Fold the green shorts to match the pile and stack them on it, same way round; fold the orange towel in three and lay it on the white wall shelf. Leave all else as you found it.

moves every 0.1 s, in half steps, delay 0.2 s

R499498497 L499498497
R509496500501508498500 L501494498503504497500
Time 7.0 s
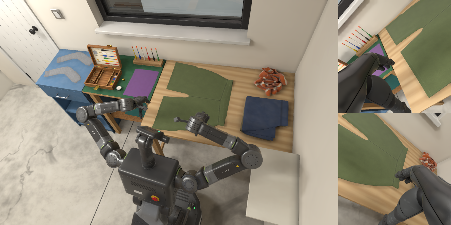C557 R497801414500600500536500593096t515488623i521606624m504606625r487607622l472604602e553774351 L414804452500600500465500406096t515512623i521394624m504394625r487393622l472396602e330780438

R524492505501518498500 L504488500510510492500
R533490509503528497500 L508484502515516487500
R537488510503530497500 L508482502516518485500
R538490509502532496500 L508482502516518485500
R538488509502530496500 L508482502516516485500
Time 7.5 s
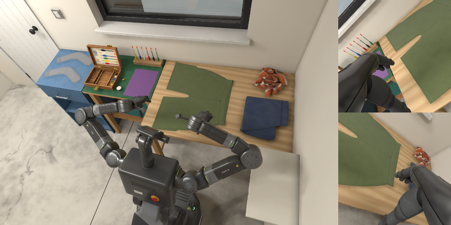C557 R502800415501600501548499588096t515488623i521606624m504606625r487607622l472604602e553774351 L415802453506600507458508410096t515512623i521394624m504394625r487393622l472396602e328782437

R538490509502530496500 L508484502517516488500
R538490509502530496500e494486499 L508484502517518488500
R537490510503530495500e490476493 L507482503516518485500
R537488510504530495500e488478497 L508482502516516485500
R538488509503532497500e492486503 L508484502516516485500
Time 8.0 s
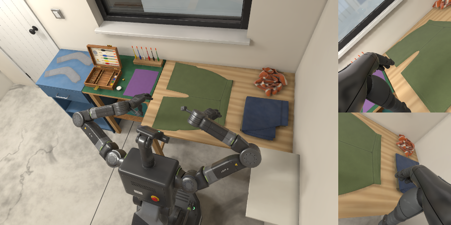C557 R512798418504600501569496572096t515488623i521606624m504606625r487607622l472604602e552772352 L418798454519596519447526419096t515512623i521394624m504394625r487393622l472396602e323786434

R538490509503532497500e494492508 L508482502516516485500
R538490509502530496500e490486507 L507484503516518485500
R537490510502530496500e488480501 L507484503515518487500
R537488510503530495500e487476500 L507484503515516487500
R538488509503530495500 L508484502516516485500
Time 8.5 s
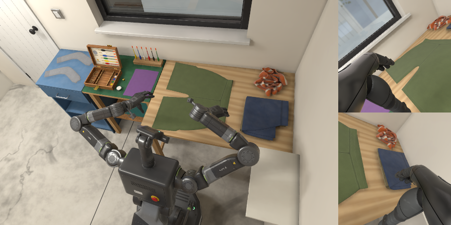C557 R521795421508600502586493551096t515488623i521606624m504606625r487607622l472604602e550768352 L421794456534590527440543433096t515512623i521394624m504394625r487393622l472396602e317792430

R538490509502530496500 L508484502516518485500
R538490509503530497500e489488510 L509484504517518486500
R538490509503530497500e485480504 L509484504517516486500
R538488509503530497500e480474504 L507484503516516485500
R538488509502530496500e481474509 L508484502515518487500
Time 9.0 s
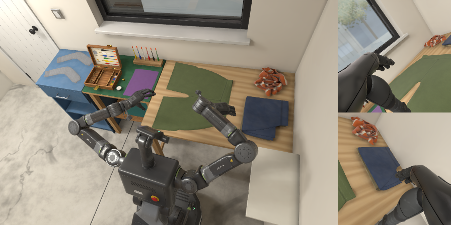C557 R532793424511599502597489523096t515488623i521606624m504606625r487607622l472604602e546763354 L424789458550580534437560451096t515512623i521394624m504394625r487393622l472396602e312797425

R538490509503530495500e480476511 L507484503515518487500
R528492506502522496500e484482510 L507488503511512490500
R514496502501512498500
R504496500
hold
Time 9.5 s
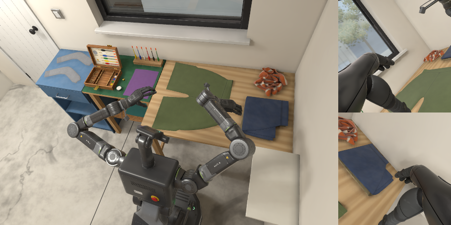C557 R540791427514599500599486503096t515488623i521606624m504606625r487607622l472604602e543758355 L426786459561571535438570465096t515512623i521394624m504394625r487393622l472396602e310800423

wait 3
R499498497 L500496496
hold
hold
R499498497
hold
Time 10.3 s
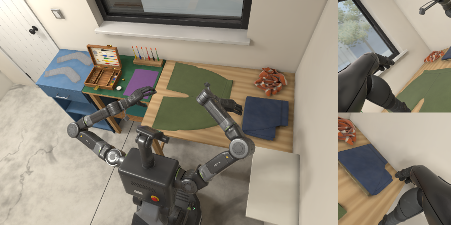C557 R540791427514599500599486502096t515488623i521606624m504606625r487607622l472604602e542758356 L426786458561571535438570465096t515512623i521394624m504394625r487393622l472396602e310800423

hold
B501500500
B508498500
L501498498 B520495500
B532492500
B542489499
B551487499
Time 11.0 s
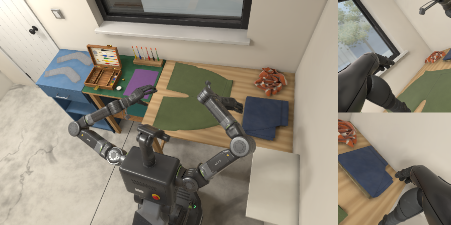C557 R542790430515599501599485502096t515488623i521606624m504606625r487607622l472604602e544758359 L428785462561571535439571465096t515512623i521394624m504394625r487393622l472396602e312799426

B555486499
B555486500
B553486500
B546488500
R497494492 B538491499
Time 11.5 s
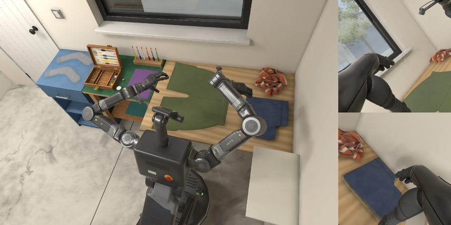C557 R560791456514599500599486502096t515488623i521606624m504606625r487607622l472604602e561758382 L447786488561571535438570465096t515512623i521394624m504394625r487393622l472396602e328800450

B527494499
B515496500
hold
hold
hold
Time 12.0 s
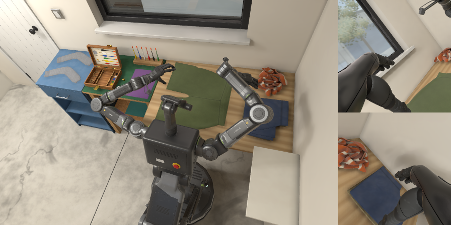C557 R570791469514599500599486502096t515488623i521606624m504606625r487607622l472604602e572758397 L456786501561571535438570465096t515512623i521394624m504394625r487393622l472396602e339799465

hold
hold
hold
hold
hold
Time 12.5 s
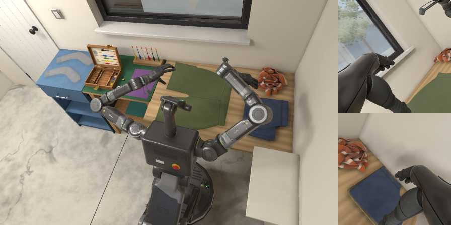C557 R569791468514599500599486502096t515488623i521606624m504606625r487607622l472604602e571758397 L456786500561571535438570465096t515512623i521394624m504394625r487393622l472396602e339800465

hold
hold
hold
R498506508500494500500t500501500i500499500m500499500r500499500l500499500 L502506510497496503500t500499500i500501500m500501500r500501500l500501500
R495512515499488502500t500502501i500498501m500497500r500498500l500498501 L504512524495494506500t500498501i500502501m500502500r500503500l500502501
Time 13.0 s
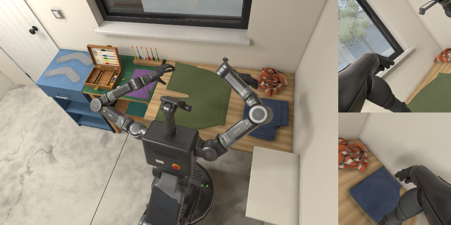C557 R569791468514599500599486502096t515488623i521606624m504606625r487607622l472604602e571758397 L456786500561571535438570465096t515512623i521394624m504394625r487393622l472396602e339800465

R494518523499484502500t500506502i500497501m500498500r500498500 L506520536492492507500t500494502i500503501
R494520528499480502500t500503501m500498500r500498500 L506522540492490507500t500497501m500502500r500502500
R493524530499478502500m500498500r500498500l500498501 L505526542490488508500m500503500r500502500l500502501
R492524532499478502500t500502500i500497500m500497500r500498500l501500500 L505526546489488510500t500498500i500503500r500503500l501500500
R490528535499476502500t500503501i500498501m500499500r500497500l500498501 L507528552489486510500t500497500m500501500r500503500l500502501
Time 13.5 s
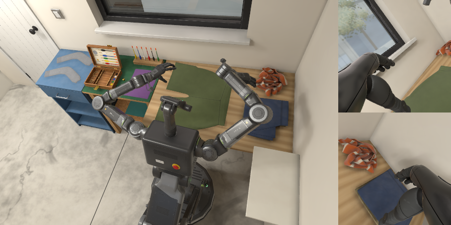C557 R568796475513599501598487516095t515492624i521602625m504603625r488604622l472602603e572760400 L457791509554577534437564456096t515508624i521398625m504397625r488397622l472398603e343799470

R491530538498474504500t500511502i500495501m500498500r500495500l500497502 L508530554489486510500t500489502i500505501m500502500r500504500l500503502
R491530540498472504500t500502500i500497500m500496500l500499501 L509534557488486512500t500498500i500502500m500504500l500501501
R492532542498470504500t500507501i500496501m500497500r500495500l500496502e502512514 L507536561486484511500t500492501i500505501m500503500r500504500l500504502
R491532544499470502500t500495498i500502499r500498500l501500500 L509534561486484511500t500503499i500500499m500502500r500502500l501500500e535490529
R489532543499470502500t500500499i500498499m500495500r500496500l500497501 L508536563487484514500t500499499i500503499m500505500r500505500l500503501
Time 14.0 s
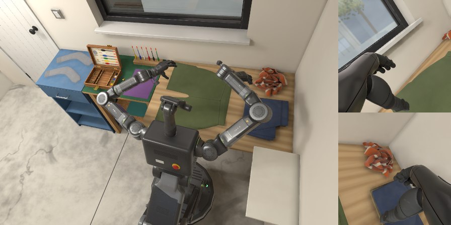C557 R566803484510599501593490536084t515499626i521597626m504599625r488598622l472600605e573763403 L458800522544584531437553443084t515501625i521403626m504400625r488401622l472400605e348799475

R489534543498470504500i500499499r500497500l500498501 L508534563487484514500l500502501
R490536546500470504500t500503500i500497500m500495500r500495500l500497501 L509538566485482513500t500498499i500505500m500505500r500505500l500503501
R490536546500470504500t500504500i500495500m500495500l500495502 L509538566485482513500i500502500m500501500l500505502
R488534545498468504500t500504500m500495500r500495500l500497501 L509538566485484513500t500491501i500507501m500503500r500504500l500506502
R488534545499468502500t500504500i500496500m500495500l500496502 L508538565487484514500t499497500i500503500r500502500
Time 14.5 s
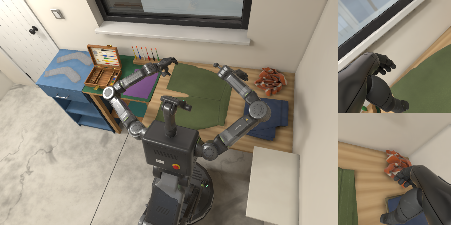C557 R563812496507600502580493559079t515500625i521595626m504594625r488592622l472596607e574768407 L459810539530592524442538428077t516499624i521408625m504406625r488408621l472404607e358797483

R490534546499470502500t500504500i500496500m500495500r500496500l500495502 L508536565487484514500t500495500i500505500m500505500r500505500l500504502
R491534544500470504500i500495500r500497500 L508536563488484512500m500505500e556492526
R490532542498470504500t500503500m500496500r500496500l500495501 L509536561486484511500t500496500i500504500m500505500r500505500l500504501
R491530540499472502500t500503500i500496500 L508534559488484512500m500505500
R491530540499474502500t500504500i500496500m500496500r500496500l500497500e492516527 L507532556488484512500t500493500i500504500m500501500r500504500l500504500
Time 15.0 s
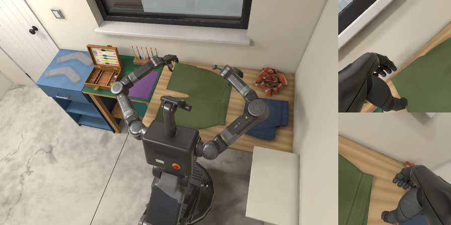C557 R560821508504600502561497579066t515506625i521587625m504586625r488587622l472589609e575774413 L461820555516598515449521417065t515493624i521414625m504412625r488413621l472411609e371797491

R491528538501476503500t500504500 L506532553489486510500t500499500i500502500m500502500r500502500l500500499
R490526535501476503500t500504500i500496500m500497500r500497500l500497500 L507530552490488508500t500497500i500502500r500503500l500503500
R492524532499478502500t500504500m500498500 L505528546491488509500t500487499i500508500m500506500l500502500
R493522530498480504500t500506500i500497500m500498500r500498500l500498500 L506522545493488510500t500497500i500503500m500504500r500503500l500503500
R493518525499482502500t500501500m500498500 L505520537494490508500t500499500m500501500
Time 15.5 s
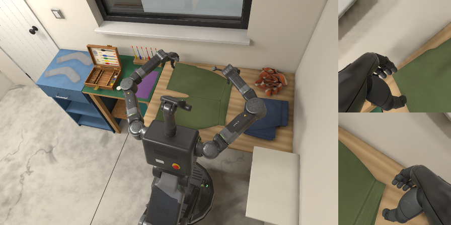C557 R557829518502600501542498591056t515511625i521581625m504582625r488582622l472584610e573779419 L462829569506600505458507409056t515488624i521418625m504416625r488418622l472416609e386796496

R493516521501484503500t500504500i500497500m500498500 L504518530493492506500t500505500m500502500
R497508512t499500500i500499500m500499500 L501510516
L500502504499498502500
Rt500499500i500501500
hold
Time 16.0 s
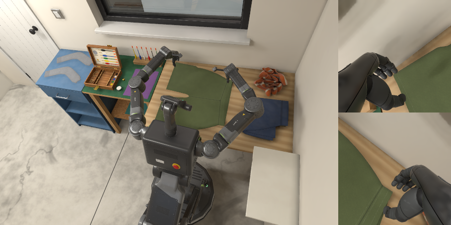C557 R556834524500600500530500595049t515515625i521578626m504579625r488581622l472582610e572783423 L463834577500600499464500407050t515485624i521421625m504420625r488420622l472418609e400797498

hold
hold
R499512502 L502512505
R499526502 L505526513
R498536504 L509536519
R498536504 L508534521
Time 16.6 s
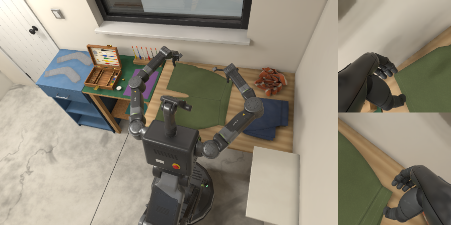C557 R556834524500600501531500595050t515514625i521579625m504579625r488581622l472582610e572784424 L463834578500600500465500406050t515486624i521421625m504421625r488420622l472418609e401797498

R498534504 L507534519
R499534502 L505532518
R500528500e497508507 L505528509
R498522499e496506509 L501522503
R498516499 L498518499
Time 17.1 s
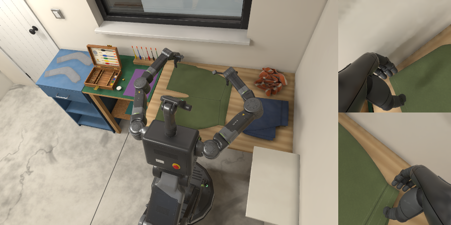C557 R556844525500600500531500595050t515514625i521579625m504579625r488581622l472582610e573788425 L465844583500600500465500406050t515486624i521421625m504421625r488420622l472418609e408802498

R496516498 L498518499
R499514497 L499514497
R501510498 L499508497
R501506498 L497504497
R499504497 L499504497
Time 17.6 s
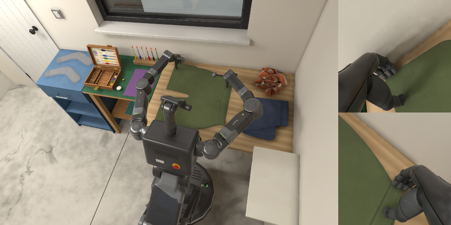C557 R556849525500600501531500595050t515514625i521579625m504579625r488581622l472582610e572790426 L466849584500600500465500406050t515486624i521421625m504421625r488420622l472418609e409805498

hold
hold
hold
Rt500503500i500498500m500499500r500494500l500496500 Lt500496500i500502500m500501500r500505500l500505500
Rt500511499i500495500m500497500r500493500l500493500 Lt500489499i500506500m500503500r500506500l500506500
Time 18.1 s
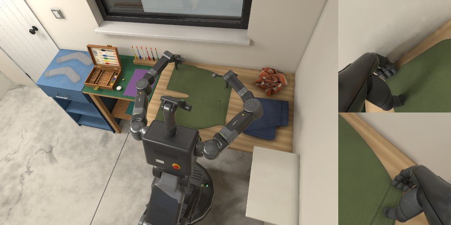C557 R556850525500600501531499595050t515514625i521579625m504579625r488581622l472582610e573790426 L466850584500600500465500406050t515486624i521421625m504421625r488420622l472418609e409806498

Rt501518497i500491499m500495499 Lt501481497i500509499m500505499
Rt501519496i500491498m500495499r500496500l500496500 Lt501481497i500510499m500506499r500504500l500504500
Rt501516496i500491498m500494499r500496500l500496500 Lt501485497i500509498m500506499r500505500l500505500
Rt500505499i500494499r500495500l500495500 L497500497t500495499i500505499m500505500r500506500l500506500
Rt499498501i500497500r500495500l500495500 Lt500501501i500503500l500505500
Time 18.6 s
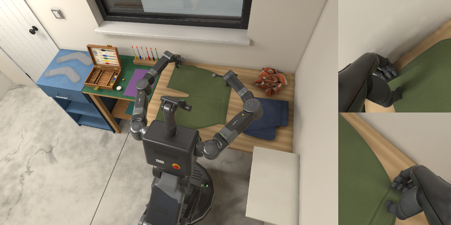C557 R556850525500600501531500595027t516531622i521571624m504574624r488573622l472575610e573790426 L466850584500600500465500406025t516468622i521430625m504426624r488427622l472425609e409806498

Rt499495502i500499501m500499501r500496500l500496500 Lt499505502i500499501m500500501r500501500l500501500
R499498497498500499500t499495502i500500501 Lt499510502i500496501m500498501r500497500l500497500
Rt499495502r500498500l500498500 Lt499512502i500495501m500497501r500495500l500495500
Rm500499500r500498500l500498500 Lt499511502i500495501l500495500
Rm500498500r500498500l500498500 Lt499509502i500495501m499497501
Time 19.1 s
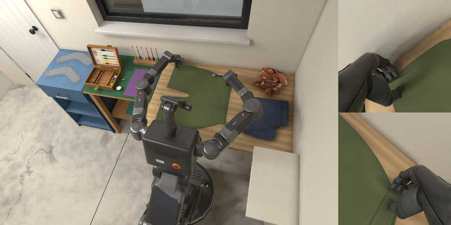C557 R556850525500600500531500595025t516530623i521568625m504571625r488567622l472569610e573790426 L466850584500600500465500406026t516471623i521431625m504429625r488430622l472428609e409806498

Lt499505501i500498501m499499501r500501500l500501500
Rt500497500i500501500m500499500r500501500l500501500 Lm499500501
Rt500496500i500502500m500501500r500504500l500504500
Rt500497501i500501501m500500501 Lt500499500i500502500r500504500l500505500
Rr500503500 Lt501490498i500506498m500503499r500506500l500506500
Rt500502500i500499500r500497500l501497500 Lt502483496i500510497m501505498
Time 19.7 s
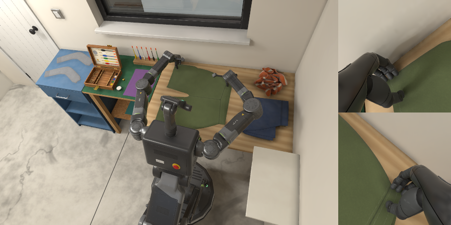C557 R556850525500600500531500595028t515526624i521569625m504570625r488567622l472569610e572790426 L466850584500600500465500406035t515478624i521428626m504428626r488428622l472426609e409806498

R499502497t500508499i500496499m500498500r500495500l501495500 Lt502481495i500511497m501506498l501503500
Rt501512497i500494498m500496499 Lt502478492i500512497m500506498r500502500
Rt501512497i500494499 Lt501485494i500509498m500505499r500502500l500502500
Rt501515495i500491498m500495498r500498500l500498500 Lt501486494i500509497m500506499r500503500l500503500
Rt501515495i500491498m500495499 Lt501491497i500508498r500503500l500504500
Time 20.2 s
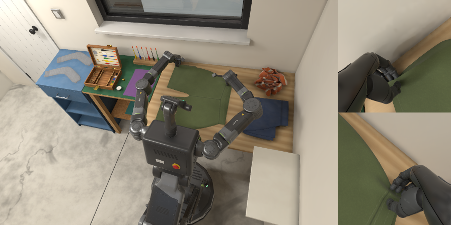C557 R556850525500600500531500595014t516536622i521564624m504566625r488564622l473566610e572790426 L466850584500600500465500406002t517455619i521440623m504436623r488435622l473433609e409806498

Rt502520491i499487496m500493498r500498500l500498500 Lt501488495i499510497m500504499r500503500l500504500
Rt502516493r500498500l500498500 Lt501489496m500504500r500503500l500503500
Rt502516492i499486495m500494498r500497500l500497500 Lt501485493i499513496m500505499r500503500l500503500
Ri500485495m500494498 Lr500503500
Rt502516492i500484494r500498500l500498500 Lt502482492i500516495m500506499r500503500l500502500
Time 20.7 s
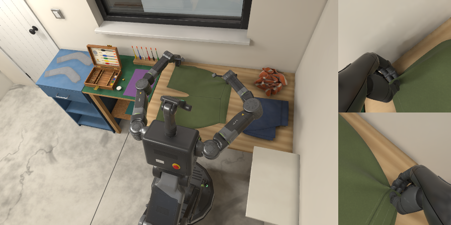C557 R556850525500600500531500595000t517547619i520562624m504561623r488561622l473563610e572790426 L466850584500600500465500406000t517454619i520440624m504440623r488439622l472438609e409806498

Ri499483494m500494499r500498500l500498500 Lt502482491l500502500
Rt502517492 Lt502481490i500517494m500506498r500502500l500502500
Rm500494498r500498500l500498500 Lt502479489i499518493m501507497r500503500l500503500
Rt502518491i500482494m500494498r500498500
Rt502518490i500481493m500493497l500498500 Li498518493
Rr500498500 Li498519493
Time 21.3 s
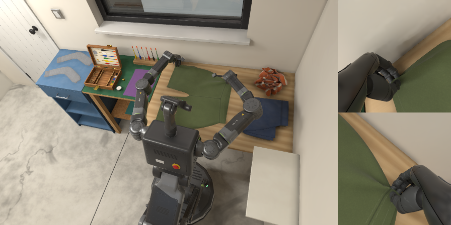C557 R556850525500600500531500595000t517548619i520561625m504559624r488557622l473559610e572790426 L466850584500600500465500406000t518454620i522440625m504443624r488445622l472443609e409806498

Rt502519490i499481493l500498500 Lm500507498l500501500
hold
Rm501493498 Lt502478488i500520492r500501500
Rt502520489i499480492r500499500 Lm500507497l500501500
Rm501492497 Lt502477488r500502500
Rl500499500
Rt502521489 Ll500501500
Lt501477488i498521492m501506497
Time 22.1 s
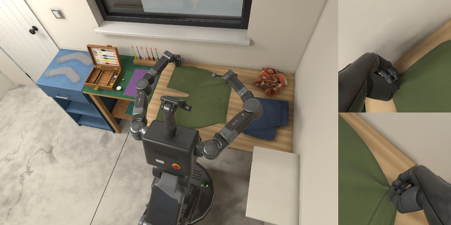C557 R556850525500600500531500595000t517547620i521561626m504558624r488555622l472557610e572790426 L466850584500600500465500406000t518454621i522441625m504445624r488447622l472445609e409806498

Rr500499500 L499500497
R499496497i499479492 L498492495
R500488496 L499484493t500476487r499501500l501501500
R500480496m500492497 L496476494m500505498
R498474495t502521489l500499500 L498468490r500501500e495480497
R497470492504500500500m500492497r500499500 L495460482503500499500l500501500
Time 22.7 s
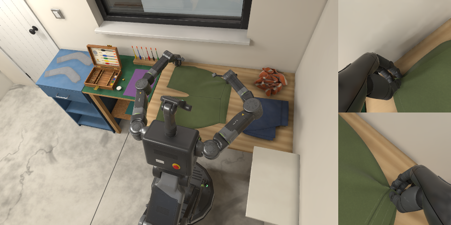C557 R556849525500600500531500595000t517548620i522561626m504557624r488554622l472556610e573789426 L465849584500600500465500406000t519453621i527442626m504447623r487448622l472446609e408805498

R497470488507500499500t502522488i498479491 L492454474505500498500m500505498
R496468485508500497500 L487450470508500497500
R495468487508500497500i498478491m501492496 L488450468509500495500r500501500
R495468487508500497500 L490450469508500497500t501476487
R497468488508500497500e504484486 L491452467508500497500i493520492
